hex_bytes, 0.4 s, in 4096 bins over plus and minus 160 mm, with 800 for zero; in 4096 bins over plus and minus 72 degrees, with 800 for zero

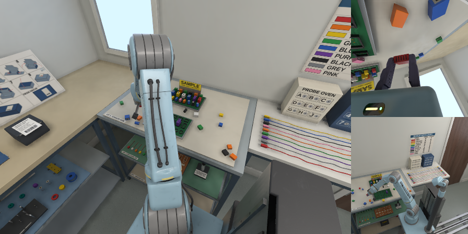R -199 543 682, -25 82 51, -97 -22 -13, 31. Base. Head -63 43. Camera 626, 0 68 73, 100 0 0

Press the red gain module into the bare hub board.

82062763F760823A75FFF800800800800800
